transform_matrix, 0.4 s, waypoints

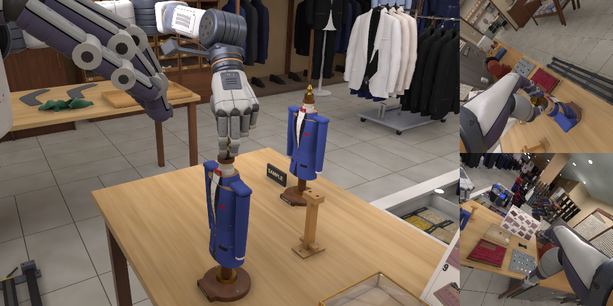R 448 -430 1367, 32 11 -94, 89 32 34, 96, tips 15 -12 123, 21 106 124, 4 106 125, -13 107 122, -28 104 102. L 551 10 1169, 1 0 -100, -18 98 0, 16, tips 17 -31 124, 23 -62 125, 6 -62 125, -10 -42 56, -22 -41 51. Camera 551 -670 1458, 1 92 -40, 100 -1 0
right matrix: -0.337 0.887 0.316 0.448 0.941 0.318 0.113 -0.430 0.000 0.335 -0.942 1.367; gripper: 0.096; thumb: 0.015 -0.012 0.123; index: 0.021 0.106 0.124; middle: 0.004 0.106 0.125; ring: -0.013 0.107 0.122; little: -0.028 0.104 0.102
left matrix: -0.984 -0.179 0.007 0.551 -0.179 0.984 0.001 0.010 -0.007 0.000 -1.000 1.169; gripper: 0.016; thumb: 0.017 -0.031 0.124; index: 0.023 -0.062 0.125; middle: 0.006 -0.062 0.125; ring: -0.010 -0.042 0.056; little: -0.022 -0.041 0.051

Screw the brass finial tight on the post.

right matrix: -0.337 0.887 0.316 0.449 0.941 0.318 0.114 -0.431 0.000 0.336 -0.942 1.367
left matrix: -0.995 -0.097 -0.003 0.551 -0.097 0.995 -0.005 0.009 0.004 -0.005 -1.000 1.170; gripper: 0.001; thumb: 0.014 -0.042 0.121; index: 0.023 -0.059 0.124; middle: 0.006 -0.057 0.123; ring: -0.011 -0.043 0.056; little: -0.021 -0.041 0.051
